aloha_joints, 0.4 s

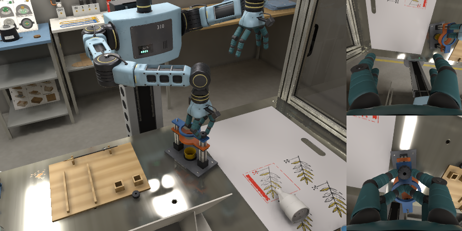R joints 87 13 -88 68 -94 89 -43, 547 -38 171, 0 1 -100, 13 -99 -1, 20, tips 19 -17 129, 19 19 130, -19 5 126, -19 -5 126. L joints 110 42 -79 86 -76 115 -42, 481 216 406, 0 0 -100, 0 -100 0, 112, tips 19 66 131, 19 -66 131, -19 -66 131, -19 66 131. Torso joints 722. Base. Camera 1202 -488 794, -73 38 -57, 49 87 -4
[1.928, 0.736, -1.379, 1.496, -1.318, 2.012, -0.728, 1.00, 0.019, 0.066, 0.131, 0.019, -0.066, 0.131, -0.019, -0.066, 0.131, -0.019, 0.066, 0.131, 1.514, 0.230, -1.536, 1.184, -1.632, 1.560, -0.747, 0.18, 0.019, -0.017, 0.129, 0.019, 0.019, 0.130, -0.019, 0.005, 0.126, -0.019, -0.005, 0.126, 0.722, 0.000, 0.000, 0.000]

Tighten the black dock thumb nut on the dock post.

[1.927, 0.736, -1.379, 1.496, -1.318, 2.011, -0.728, 1.00, 0.019, 0.066, 0.131, 0.019, -0.066, 0.131, -0.019, -0.066, 0.131, -0.019, 0.066, 0.131, 1.508, 0.143, -1.521, 1.074, -1.649, 1.569, 0.377, 0.05, 0.019, 0.007, 0.118, 0.019, -0.019, 0.108, -0.019, -0.018, 0.111, -0.019, 0.018, 0.111, 0.722, 0.000, 0.000, 0.000]
